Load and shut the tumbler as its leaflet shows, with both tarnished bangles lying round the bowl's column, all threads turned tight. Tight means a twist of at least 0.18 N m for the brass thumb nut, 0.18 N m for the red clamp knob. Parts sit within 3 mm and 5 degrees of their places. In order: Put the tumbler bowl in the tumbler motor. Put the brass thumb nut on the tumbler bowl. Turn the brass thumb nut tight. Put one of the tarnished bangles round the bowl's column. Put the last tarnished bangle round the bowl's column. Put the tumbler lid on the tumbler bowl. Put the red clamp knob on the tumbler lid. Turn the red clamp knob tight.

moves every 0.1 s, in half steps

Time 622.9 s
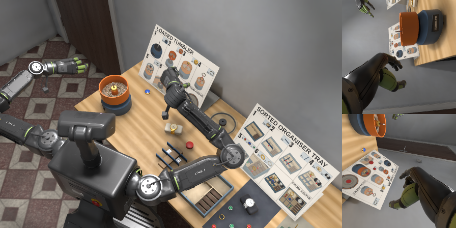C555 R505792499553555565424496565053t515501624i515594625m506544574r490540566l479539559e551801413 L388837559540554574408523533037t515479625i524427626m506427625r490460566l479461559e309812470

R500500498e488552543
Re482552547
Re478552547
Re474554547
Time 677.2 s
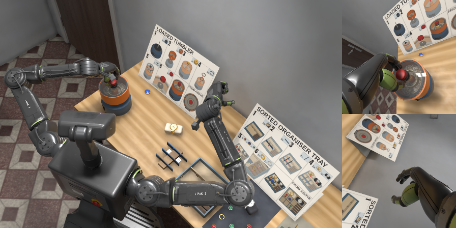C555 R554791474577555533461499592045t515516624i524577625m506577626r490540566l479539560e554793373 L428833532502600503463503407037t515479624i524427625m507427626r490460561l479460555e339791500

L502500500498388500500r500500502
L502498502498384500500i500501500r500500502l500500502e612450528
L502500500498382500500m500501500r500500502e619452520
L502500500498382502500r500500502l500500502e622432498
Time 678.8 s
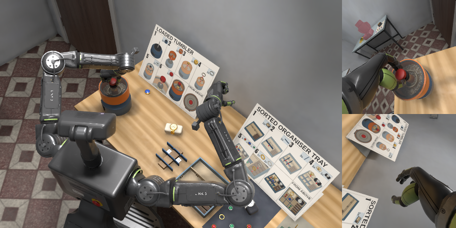C555 R554791474577555533461499592045t515516624i524577625m506577626r490540566l479539560e554793373 L429833533497600502587504451031t515476625i524430625m507430626r490460566l479461560e381770502

L500498498500554500500t500495499i500503499m499505498r500500499l500500499
L500498496500584500500t500492498i499504499m500507498r500500497l500500497e433494491
L500498496500606500500l501500497
L500496496500616500500r500500497
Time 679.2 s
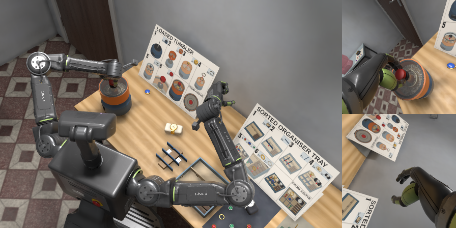C555 R554791474577555533461499592045t515516624i524577625m506577626r490540566l479539560e554793373 L429834532498600503539503408029t515474624i523430625m506430626r490460564l479461557e368769501

L498496496500618498500r500500497l501500497e379536486
L498496496502616498500r500500497
L498496496502612500500r500500497l500500498
L498494496502602500500r500500497l500500498
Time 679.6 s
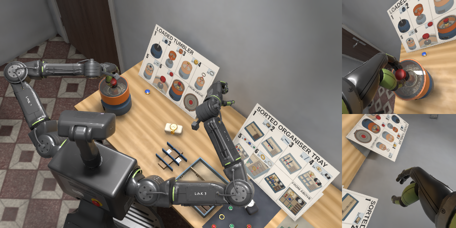C555 R553791474577555533461499592045t515516624i524577625m506577626r490540566l479539560e554793373 L429834532501600502457502410029t515475624i523430625m506430626r490461560l479461554e344780498

L498496496502592500500e439548483
L496496496502588500500
L496496498502584500500r500499498l500499499
L498496498500582500500e491548511
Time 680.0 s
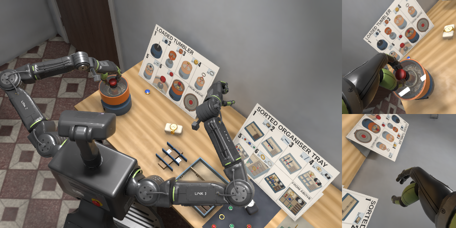C555 R554791474577555533461499592045t515516624i524577625m506577626r490540566l479539560e554793373 L428834532502600502412503453029t515475624i523430625m506430626r491460558l479460552e334789495

L498496498500584500500e509556524
L496498498500588500500m500506498r499499499l500499499e526560533
L496498498500592500500e542552538
L496498496500582500500
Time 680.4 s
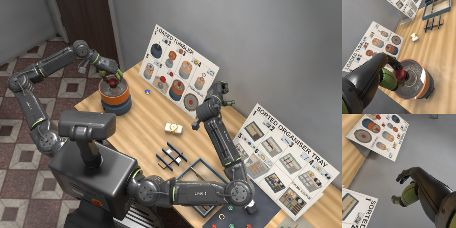C555 R554791474577555533461499592045t515516624i524577625m506577626r490540566l479539560e554793373 L428834532503600499400503509029t515475624i523430625m506430626r490459557l478459552e339801502

L498498496500564498500t500495499m500505499r500499500l500499499
L498498496500518500500t500498500i500501500m500502500l500499500
L498498496500468500500t500501500i500499500m500499500r500501500l500501500
L498496496502432500500t501502500i500496500m500497500r500501500l500501501
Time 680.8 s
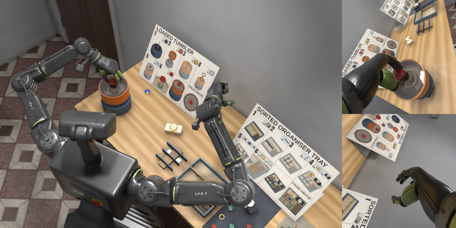C555 R554791474577555533461499592045t515516624i524577625m506577626r490540566l479539560e554793373 L428834531503600499402504517032t514476624i523430625m506429626r490459557l478459551e341803503

L498496496502414500500m500497500e454480468
L500496498500408500500t501502500
L502498500500410498500i500501500
L502498500500412498500i500501500m500501499
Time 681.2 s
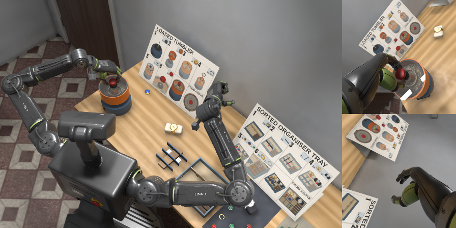C555 R554791474577555533461499592045t515516624i524577625m506577626r490540566l479539560e554793373 L428834531503600501412503453036t515478624i523427625m506426626r490460557l478459552e334799498

L504496498500410498500m500500499r500500501
L504496498500408500500r500500502l501500501e531462512
L504498498500402500500
L504498498500392500500t500501500r500500502l501501502e580444528
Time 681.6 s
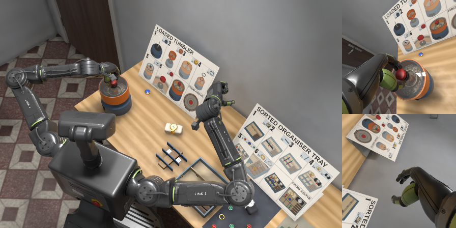C555 R553791474577555533461499592045t515516624i524577625m506577626r490540566l479539560e554793374 L429834531501600503463503407036t515478624i523428625m506426625r490460558l478459553e340792500

L504500500498386500500m500501500r500500502l501502503
L502498502498382500500e612452528
L502502500498380500500r500500502l500501503e619442514
L500500498498382502500r500500502e622420490
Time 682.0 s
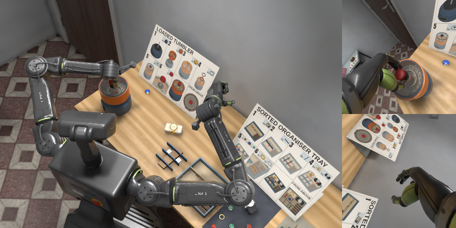C555 R554791474577555533461499592045t515516624i524577625m506577626r490540566l479539560e554793373 L429834532499600503547503412036t515479624i523428625m506427625r490460561l479461556e362781506

L498498498498388502500t500495500i500504500m500505500r500500505l500500504e611426478
L498496498500410502500e589448477
L498496500500446500500i500499500m501500500e553472485
L498496498500498500500t500499500i500501500m500502499
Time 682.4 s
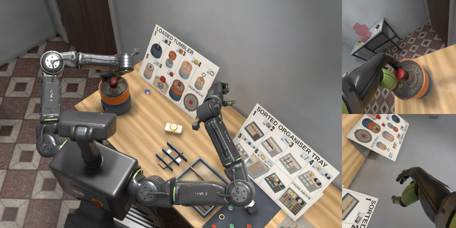C555 R554791474577555533461499592045t515516624i524577625m506577626r490540566l479539560e554793373 L429833533497600502586503449032t515475624i524428625m507428626r490460566l479461560e380769501

L498498496500546500500t500497499i500503499m500504498l500499499
L498498496500586500500t500492498i500506499m500507498r500500497l501500497
L498496496500608500500l501500497
L498496496500616500500r500500497l501500497
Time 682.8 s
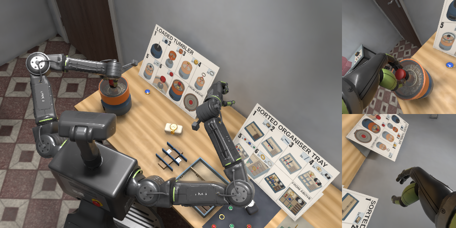C555 R554791474577555533461499592045t515516624i524577625m506577626r490540566l479539560e554793373 L429834532498600502537503407030t515474624i524430625m506429625r490460563l479461557e367770501

L498496496502618500500r500500497l501500497
L496494496502616500500e383552482
L496494496502610500500t501493499r500500497l500500498
L496496498502600500500
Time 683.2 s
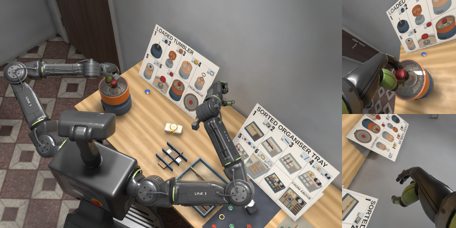C555 R554791474577555533461499592045t515516624i524577625m506577626r490540566l479539560e554793373 L429834532501600503456503410030t516475624i524430625m507429626r490460560l479461554e343781498

L496496498502592500500i499503499r500499497l500499498
L496496498500586500500e461536488
L496496498500584500500
L498496498502582498500t499493498r499499499l500499499e492540508
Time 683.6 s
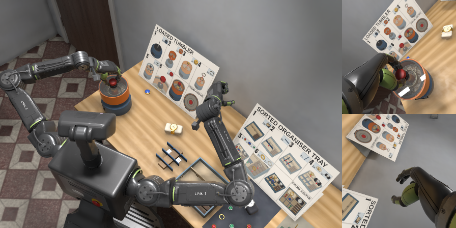C555 R554791474577555533461499592045t515516624i524577625m506577626r490540566l479539560e554793373 L428834531502600501411502455030t516474624i524430625m506429626r490459558l479460552e334789496

L496496498502584498500e507554522
L496496498502590500500e526560533
L496498498500592500500r500499499l500499499e542552538
L498498498500582500500
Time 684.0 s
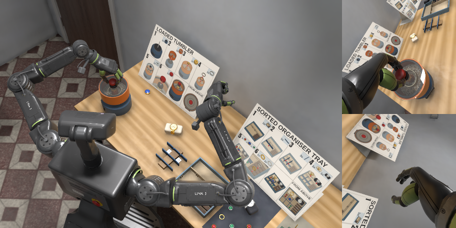C555 R554791474577555533461499592045t515516624i524577625m506577626r490540566l479539560e554793373 L428834532503600499402504518030t516474624i524430625m506429626r490458557l478459551e339801502

L498498498500560500500t500495499i500503500m500504499
L498496496502512500500t500498500i500501500m500501500
L500496496502464500500t500501500i500499500m500499500r500501501l500501501
L498496496500430500500t500502500i500497500m500498500e459488474
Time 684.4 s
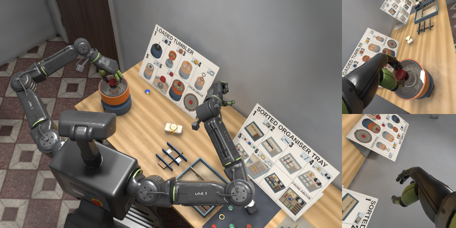C555 R554791474577555533461499592045t515516624i524577625m506577626r490540566l479539560e554793373 L428834531503600499401503516032t515476624i524429625m506428626r490459557l478459551e341802503

L500496498500414500500
L500498498500408498500t501501500
L502498498500410498500e479478481
L502496498500412498500i500501500
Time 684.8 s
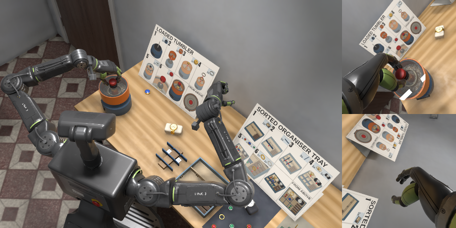C555 R554791474577555533461499592045t515516624i524577625m506577626r490540566l479539560e554793373 L428834531503600501413503452035t516477624i524427625m506426626r490459557l478459552e334799498

L504496498500410498500
L504498498500406498500
L504498500498402500500e555452521
L504498500498394500500
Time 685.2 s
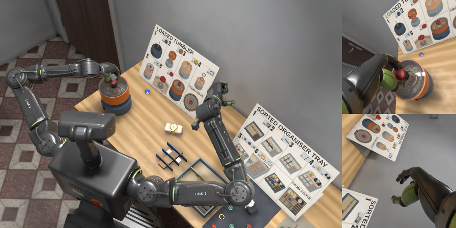C555 R553791474577555533461499592045t515516624i524577625m506577626r490540566l479539560e554793373 L429834532502600502465503406034t516477624i524428625m506427626r490459557l478459552e340791500

L502498500498386500500t500501500e602442529
L502498500498382500500t499502500r500500503l500500502
L502500500498380502500r500500504e623442514
L500502500498380502500i500499500r500501503l501501505e626422489
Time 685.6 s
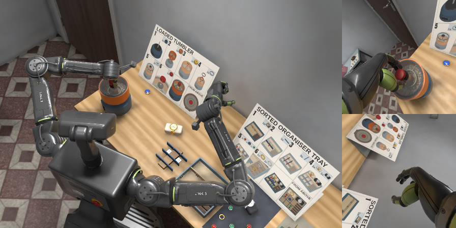C555 R554791474577555533461499592045t515516624i524577625m506577626r490540566l479539560e554793373 L429834532499600502549503413036t515478624i524428625m506427626r490459560l478459554e363780505

L498498500500390502500r500500502e611430478
L498494498500412502500r500500502l501501503e583456482
L498496498498440500500r500500502l500501502
L496498500498472500500r500500502l500500502
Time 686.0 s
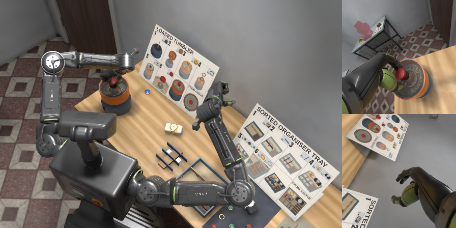C555 R554791474577555533461499592045t515516624i524577625m506577626r490540566l479539560e554793373 L429833532497600502589503454037t515479624i524427625m506426626r490460563l479461558e380770502

Lm500501499r500500502l500500501
L498500498500500500500r500500502
Lr500500502
Ll500500501
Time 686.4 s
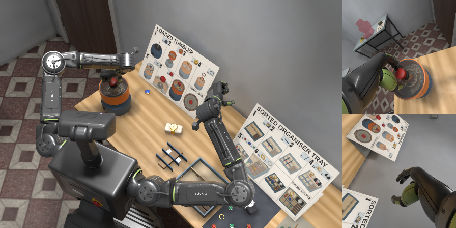C555 R554791474577555533461499592045t515516624i524577625m506577626r490540566l479539560e554793373 L429834532497600501589503454037t515479624i524427625m506427625r490460566l478461559e381770502

hold
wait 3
L496500500t500496500i500505500
L496502500502504500500m500499500
L498500498502524500500t500496500i500505500m500499500
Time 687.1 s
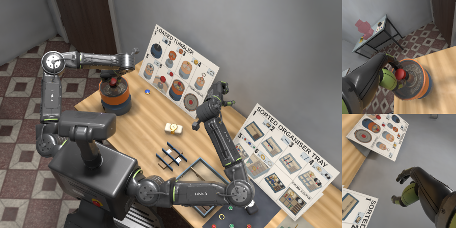C555 R554791474577555533461499592045t515516624i524577625m506577626r490540566l479539560e554793373 L429834533497600502587504451032t515476624i524430625m506426625r490460566l478461560e381771502

L498498498500550500500t500497500i500499500e466490494
L498498498500582500500t500499500i499502500m500501500
L498496496500606500500t500498499i499504499m500503499r500500498l501500498
L496496496502616500500t499496499r500500497e387518488
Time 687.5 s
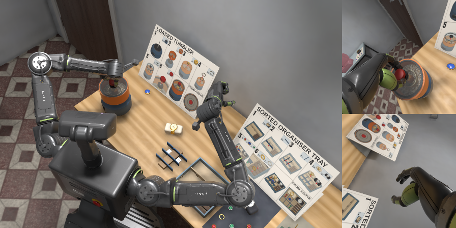C555 R554791474577555533461499592045t515516624i524577625m506577626r490540566l479539560e554793373 L429834532498600503540503409031t516474624i524430625m506427625r490460565l479461559e368770501

L494496496502618500500l501500497
L494496496502616500500t499495499r500500497
L494496498502612500500t499494499i500504499m500502500r500500497l500500498e391558480
L494496498502604500500r500500497l500500498
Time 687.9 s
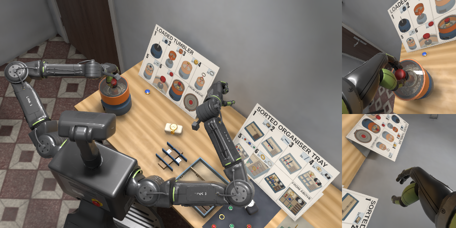C555 R554791474577555533461499592045t515516624i524577625m506577626r490540566l479539560e554793373 L429834531501600503458503409029t516474624i524431625m507428625r490460561l479461556e344780498

L494496500502594500500t499493499m500503500r500500497l500499498
L494498500500586498500i499505499l501499498
L494496502500582498500r500499497l500499498
L494498502500582500500i499506499m500504499l500499498
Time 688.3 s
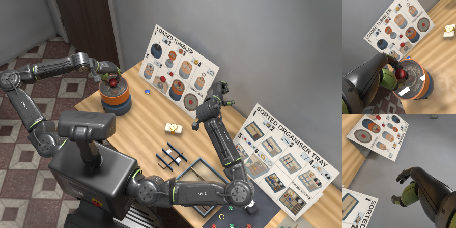C555 R554791474577555533461499592045t515516624i524577625m506577626r490540566l479539560e554793373 L428834531502600502412503452029t516473624i524431625m507428625r490459558l479459553e334789495

L494498502500584500500t499493498e505546518
L496498502500588500500r499499499l500499498e522558531
L496500502498590500500e540562540
L496500502498582498500
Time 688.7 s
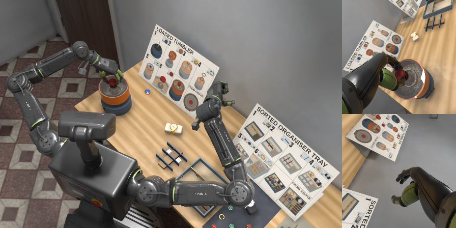C555 R554791474577555533461499592045t515516624i524577625m506577626r490540566l479539560e554793373 L428834531503600500401503515029t516473624i524431625m507428625r490458557l478458551e338800501

L496500500498566498500t499494499i500505499m500503499r500499499
L498498500498522500500t500498500i500502500m500501500
L498498498498474500500t500501500i500499500m500499500r500501500
L498498498500436500500t500502500i500497500m500497500r500501501
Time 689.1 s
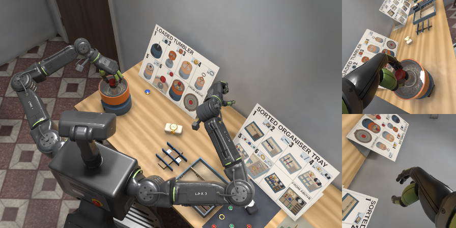C555 R554791474577555533461499592045t515516624i524577625m506577626r490540566l479539560e554793374 L428834531503600500402503519031t516475624i524430626m507427625r490458556l478458551e341802503

L498498498500416500500t500502500e454488470
L500498498500410498500
L502496498500410498500
L502496498498412498500i499500500m500502500
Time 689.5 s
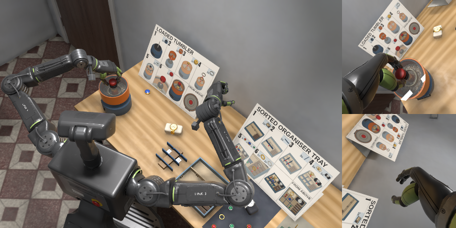C555 R553791474577555533461499592045t515516624i524577625m506577626r490540566l479539560e554793373 L428834531503600502411503455035t516476624i524428626m507425625r490459557l478458551e334800498

L502496498498410498500e512472501
L504498498500408500500
L504498498500404500500e549452519
L504498500498394498500
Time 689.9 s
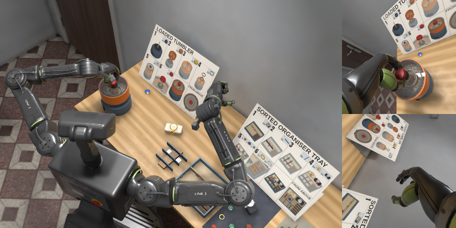C555 R554791474577555533461499592045t515516624i524577625m506577626r490540566l479539560e554793373 L428834532502600503461503408034t516476624i524428626m507427625r490459557l478458551e339793500

L502498502498384500500
L502500502498380500500t500501500l500500501e614456532
L502500500498380502500r500500501e621442518
L502500498498382502500e622420494
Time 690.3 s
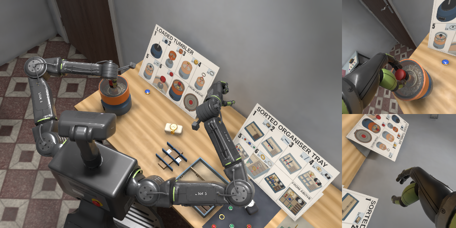C555 R554791474577555533461499592045t515516624i524577625m506577626r490540566l479539560e554793373 L429834532499600503545503411035t516477624i524428626m507427625r490459557l478458552e361782506

L500498498498386502500t499496500i500506500m500505500r500501509l501503508e617414476
L498496500500406502500e589448479
L498496500500440500500t499496500i500506500m499500500e557472485
L498498498500494500500t500499500i500502499m499502499e513478487
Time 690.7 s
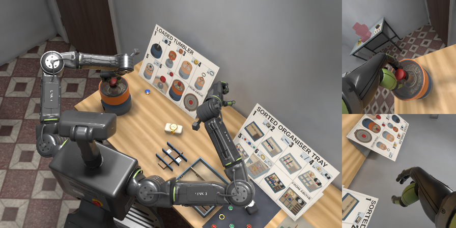C555 R554791474577555533461499592045t515516624i524577625m506577626r490540566l479539560e554793373 L429834533497600502586503449031t514475624i524431626m506428626r490460566l479461559e380770502

L498496496500542500500t501494499i499503499m499505499r500500498l500499499e473484489
L498498494500584500500t502492498i499504498m500506498r500500497l501500497
L498496496500608500500t500492498i499505499r500500497l501500497
L496496496500618500500t499492498i500506499m500505498r500500497l501499497
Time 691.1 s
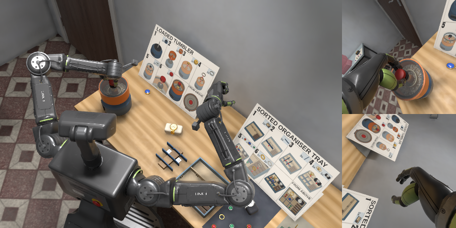C555 R554791474577555533461499592045t515516624i524577625m506577626r490540566l479539560e554793373 L429834532499600502539503408029t516474624i523431625m506429625r490460563l479461556e368769500

L496496496502618500500r500500497l501500498
L496496496502616500500m500505499r500500497l500500498
L496494496502612500500r500500497l500500498e393558480
L496494498502602500500
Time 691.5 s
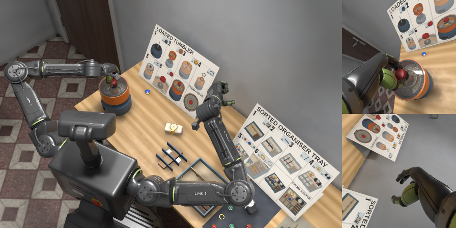C555 R554791474577555533461499592045t515516624i524577625m506577626r490540566l479539560e554793373 L429834532501600502457502410029t516474624i524431626m506429626r490460559l479460554e344780498

L494496498502594500500r500499497l500499498
L494496498502588498500
L494496500502584498500
L496496500502582498500r500499499l500499499e488544507
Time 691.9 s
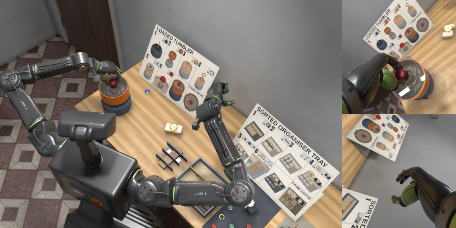C555 R554791474577555533461499592045t515516624i524577625m506577626r490540566l479539560e554793373 L428834531502600502412503453029t516474624i524431626m506429626r490459557l479460552e334790495

L496496500500584500500e507554522
L494496502500590500500e528562535
L494498500500592500500t499493498m500506498r499499499e542562540
L496498500500580500500
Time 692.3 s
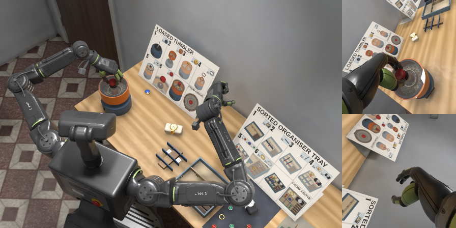C555 R554791474577555533461499592045t515516624i524577625m506577626r490540566l479539560e554793373 L428834532503600500401503517029t516474624i524431626m506429626r490458556l478459551e339802502

L496498500498562500500t499494499i499505499m500505499
L496498498498516500500t500498500i500502500m500502500r501500500
L496498498500468500500t500501500i500499500m500499500
L496496498500434500500t501502500i500496500m500497500e454490472
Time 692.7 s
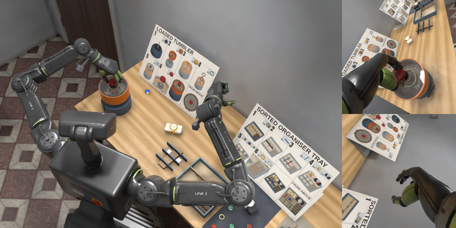C555 R554791474577555533461499592045t515516624i524577625m506577626r490540566l479539560e554793373 L428834531503600500402503517031t515475624i524430626m506427626r491458556l478459551e341804503

L498496498500414500500t501503500i500496500m500497500
L500498498500406498500
L502498498500406498500e477480481
L504496498500408498500
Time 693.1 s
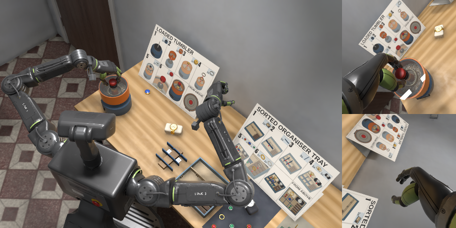C555 R553791474577555533461499592045t515516624i524577625m506577626r490540566l479539560e554793373 L428834531502600501409503459037t516477624i525427626m506425626r491458556l478459551e334800498

L504496498500408498500
L504498498500408498500i500499500m500501500r500501501e533468514
L504498500500402498500t500501500i500500499m500502499r499501502l501502503
L504498500498392500500r499501506l500502505e580448530
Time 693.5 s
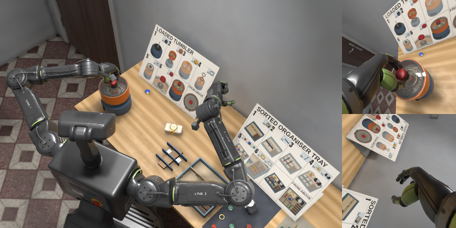C555 R554791474577555533461499592045t515516624i524577625m506577626r490540566l479539560e554792373 L428834532502600503465503406037t516478624i524427625m506426626r490459558l479460553e340794501

L504498500498384500500t499501500i499501500
L502498502500382500500e616454530
L502500500498380500500r500500502l500500502e619442516
L500500498498380502500r500500502e622418492
